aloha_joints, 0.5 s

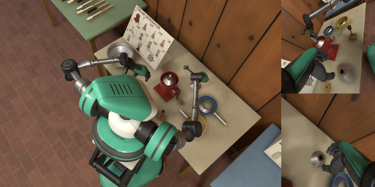R joints 54 19 -37 76 16 -76 42, 664 -167 83, -2 2 -100, 97 -22 -2, 44, tips 15 17 125, 21 76 125, 4 76 126, -12 76 122, -27 79 109. L joints 47 71 -42 130 84 -60 -14, 406 150 174, 3 -1 -100, -45 90 -2, 53, tips 15 -13 124, 21 -81 126, 4 -81 125, -13 -82 122, -27 -83 110. Torso joints 214. Base. Camera -248 -277 1502, 38 25 -89, 56 -83 1
[0.817, 1.236, -0.741, 2.275, 1.459, -1.045, -0.236, 0.56, 0.015, -0.013, 0.124, 0.021, -0.081, 0.126, 0.004, -0.081, 0.125, -0.013, -0.082, 0.122, -0.027, -0.083, 0.110, 0.936, 0.339, -0.647, 1.321, 0.276, -1.332, 0.733, 0.46, 0.015, 0.017, 0.125, 0.021, 0.076, 0.125, 0.004, 0.076, 0.126, -0.012, 0.076, 0.122, -0.027, 0.079, 0.109, 0.214, 0.000, 0.000, 0.000]

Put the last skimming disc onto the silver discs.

[0.745, 1.209, -0.833, 2.147, 1.561, -0.997, -0.627, 0.56, 0.015, -0.013, 0.124, 0.021, -0.081, 0.126, 0.004, -0.081, 0.125, -0.012, -0.082, 0.122, -0.027, -0.084, 0.110, 0.957, 0.281, -0.666, 1.205, 0.211, -1.283, 0.798, 0.46, 0.015, 0.017, 0.125, 0.021, 0.076, 0.125, 0.004, 0.076, 0.126, -0.012, 0.076, 0.122, -0.027, 0.079, 0.109, 0.216, 0.000, 0.000, 0.000]
